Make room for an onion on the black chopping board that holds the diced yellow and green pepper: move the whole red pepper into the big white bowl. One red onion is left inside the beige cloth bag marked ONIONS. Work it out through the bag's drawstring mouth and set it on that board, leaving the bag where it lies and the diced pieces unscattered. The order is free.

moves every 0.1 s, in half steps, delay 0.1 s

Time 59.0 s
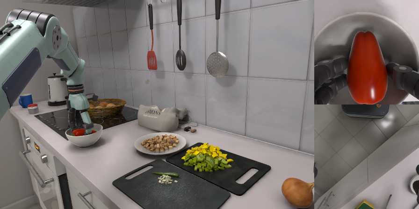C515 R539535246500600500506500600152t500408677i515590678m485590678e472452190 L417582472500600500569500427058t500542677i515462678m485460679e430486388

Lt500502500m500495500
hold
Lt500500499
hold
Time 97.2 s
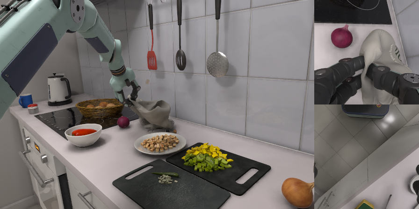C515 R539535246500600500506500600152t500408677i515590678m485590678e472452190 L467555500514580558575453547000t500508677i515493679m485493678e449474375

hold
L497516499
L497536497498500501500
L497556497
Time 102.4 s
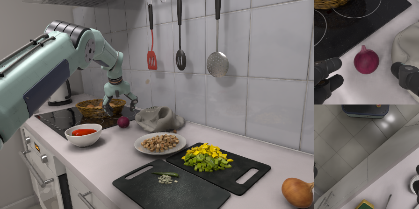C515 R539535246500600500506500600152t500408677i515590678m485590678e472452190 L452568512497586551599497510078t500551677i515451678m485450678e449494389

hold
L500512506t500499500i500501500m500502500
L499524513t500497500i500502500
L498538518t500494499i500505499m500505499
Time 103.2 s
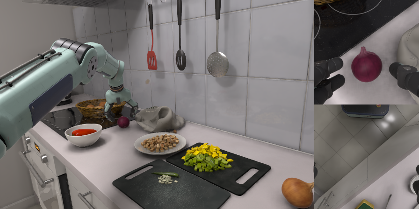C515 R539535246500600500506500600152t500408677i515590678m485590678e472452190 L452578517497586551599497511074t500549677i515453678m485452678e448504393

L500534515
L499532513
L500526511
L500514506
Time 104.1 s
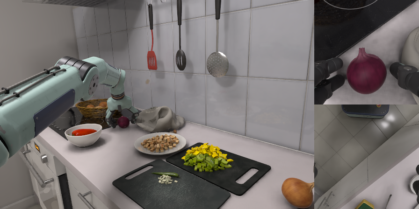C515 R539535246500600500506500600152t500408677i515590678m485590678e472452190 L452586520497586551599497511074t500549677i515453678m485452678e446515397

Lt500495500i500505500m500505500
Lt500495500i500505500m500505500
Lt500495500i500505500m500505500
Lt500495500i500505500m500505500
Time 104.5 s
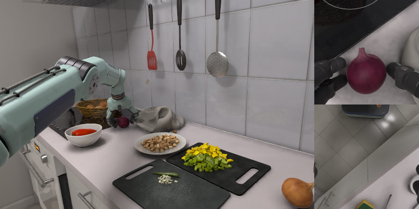C515 R539535246500600500506500600152t500408677i515590678m485590678e472452190 L452586520497586551599497511063t500543677i515458678m485458678e446515397

Lt500495500i500505500m500505500
Lt500495500i500506500m500505500
Lt500495500i500506500m500505500
Lt500499500i500501500m500501500
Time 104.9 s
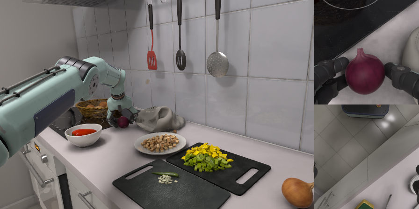C515 R539535246500600500506500600152t500408677i515590678m485590678e472452190 L452586520497586551599497511052t500538677i515464679m485463678e446515397

Lt500494499i500504499m500504499
Lt500489497i500507498m500507498
Lt500486496i500510497m500510497
hold
Lt500486497i500510498m500511498
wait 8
L499496498
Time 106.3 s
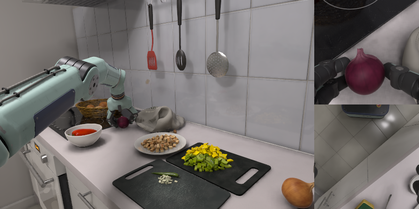C515 R539535246500600500506500600152t500408677i515590678m485590678e472452190 L452586520497586551599497511049t500536677i515465678m485464678e446515397

hold
hold
hold
L500482496
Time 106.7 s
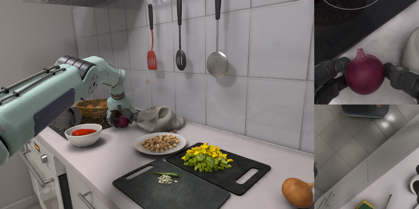C515 R539535246500600500506500600152t500408677i515590678m485590678e472452190 L452586520497586551599497511049t500536677i515465678m485464678e446514397

L498462490
L498434479500502500500
L505418468500504500500
L520414453500510500500
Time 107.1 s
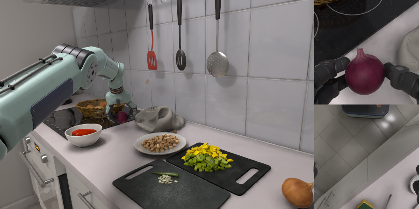C515 R539535246500600500506500600152t500408677i515590678m485590678e472452190 L452577517498586552600497510049t500536677i515465678m485464678e447507394

L537426441498518501500
L556452429498528501500
L571478423498534501500
L579494422498538501500
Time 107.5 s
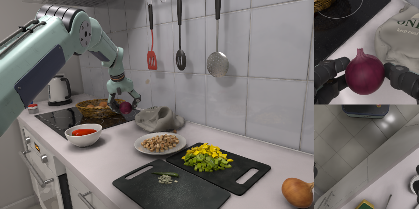C515 R539535246500600500506500600152t500408677i515590678m485590678e472452190 L461564504506586551600497494049t500536677i515465678m485464678e449486384

L578498424500540500500
L574500426500540500500
L572498427498538501500
L573498429497538499500
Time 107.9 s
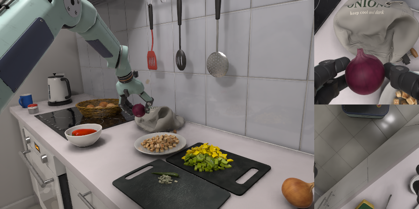C515 R539535246500600500506500600152t500408677i515590678m485590678e472452190 L478564488519585548594498466049t500536677i515465678m485464678e447473375

L572498431497540499500
L568500433498540501500
L569500434500540500500
L569498434499540498500e484490493
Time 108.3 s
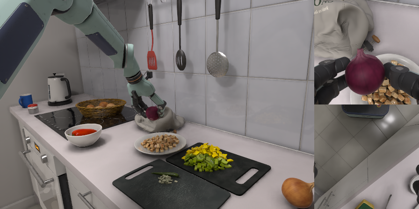C515 R539535246500600500506500600152t500408677i515590678m485590678e472452190 L494563474532586540580498440049t500536677i515465678m485464678e445467370

L569498434497540499500e486494497
L569498434497540499500
L569500434500540500500
L569500434500540500500
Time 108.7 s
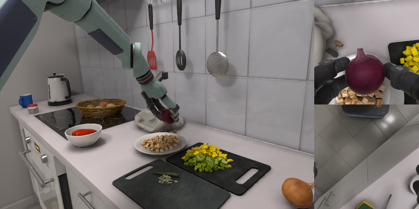C515 R539535246500600500506500600152t500408677i515590678m485590678e472452190 L509563460543586529559498419049t500536677i515465678m485464678e443465369

L569498434497540499500
L569498434497538499500
L571498434500538500500
L574498430500540500500
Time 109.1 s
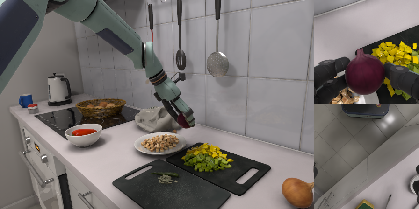C515 R539535246500600500506500600152t500408677i515590678m485590678e472452190 L525563446549586515534497406049t500536677i515465678m485464678e444465369

L576498430500540500500
L576500432499540498500
L577500429499540498500
L579498426500540500500
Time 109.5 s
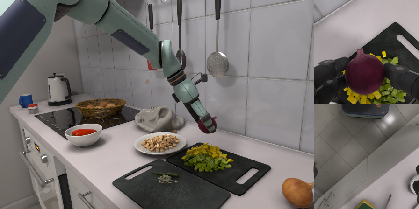C515 R539535246500600500506500600152t500408677i515590678m485590678e472452190 L541563431552586501505498400049t500536677i515465678m485464678e449468370

L582502423500538500500
L573518433500534500500
L561536446498528501500
L539554463499518498500
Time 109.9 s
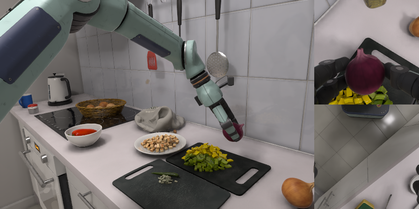C515 R539535246500600500506500600152t500408677i515590678m485590678e472452190 L557566416549586487478498402049t500536677i515465678m485464678e457473372

L522562479499510498500e515536522
L507556491
L502542499
L498524501
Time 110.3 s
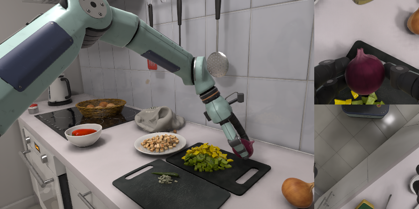C515 R539535246500600500506500600152t500408677i515590678m485590678e472452190 L562578412549586483472497404049t500536677i515465678m485464678e462481376

hold
hold
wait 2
L502502499
L500506500
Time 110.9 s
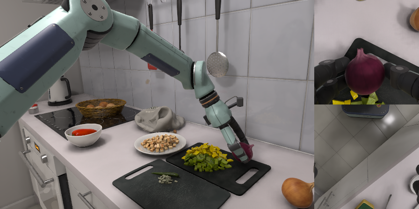C515 R539535246500600500506500600152t500408677i515590678m485590678e472452190 L562580412549586483472497404049t500536677i515465678m485464678e462482376

L500510500
L500510500
L499508498
L499508498
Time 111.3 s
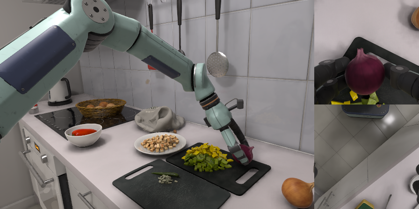C515 R539535246500600500506500600152t500408677i515590678m485590678e472452190 L562582412549586483472497404049t500536677i515465678m485464678e463483377

L500508500
L500510500
L498510501
L497510499
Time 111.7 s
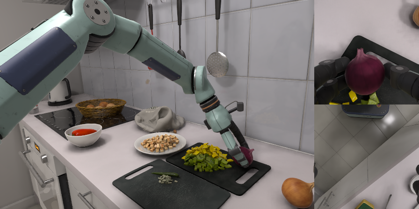C515 R539535246500600500506500600152t500408677i515590678m485590678e472452190 L562584412549586483472497404049t500536677i515465678m485464678e463484377

L500508500
L500498500
hold
hold
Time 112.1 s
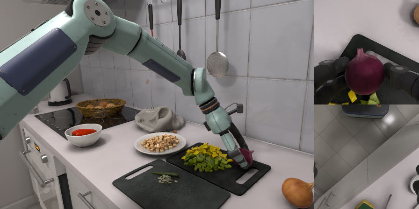C515 R539535246500600500506500600152t500408677i515590678m485590678e472452190 L562585412549586483472497404048t500536677i515465678m485464678e463484378

hold
hold
hold
Lt500487497m500510498
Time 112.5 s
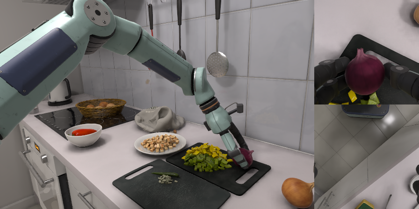C515 R539535246500600500506500600152t500408677i515590678m485590678e472452190 L562585412549586483472497404049t500536677i515465678m485464678e463484378

Lt500494498i500505499m500505499
L500500500t500501500i500500501m500500501
Li500499500m500499500
Li500499500
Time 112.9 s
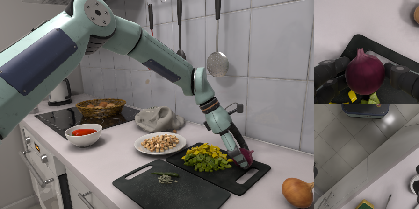C515 R539535246500600500506500600152t500408677i515590678m485590678e472452190 L562585412549586483472497404050t500537676i515465678m485464678e463484378

Lt500501500i500499500m500499500
Li500498500m500498500
Lt500506500i500494500m500494500
Lt500510500i500490500m500491500
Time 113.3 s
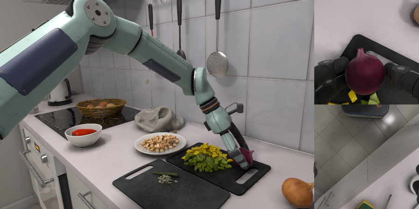C515 R539535246500600500506500600152t500408677i515590678m485590678e472452190 L562585412549586483472497404053t500538677i515463678m485462678e463485378

hold
Lt500505500i500495500m500496500
Lt500501500
hold
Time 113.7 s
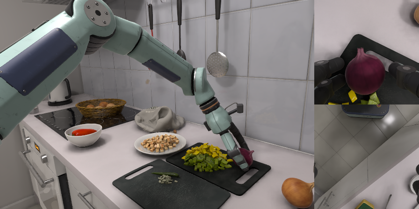C515 R539535246500600500506500600152t500408677i515590678m485590678e472452190 L562585412549586483472497404071t500547677i515454678m485454678e463485378

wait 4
L496490500
L492478501
L486464503
L481456501
L477452496
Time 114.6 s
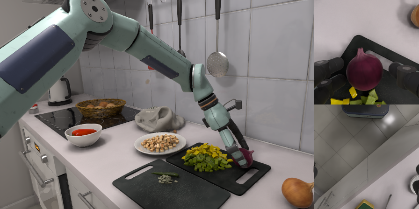C515 R539535246500600500506500600152t500408677i515590678m485590678e472452190 L560581412549586483472497404071t500547677i515454678m485454678e462482377

L475452491
L469448482
L462440470
L455434455
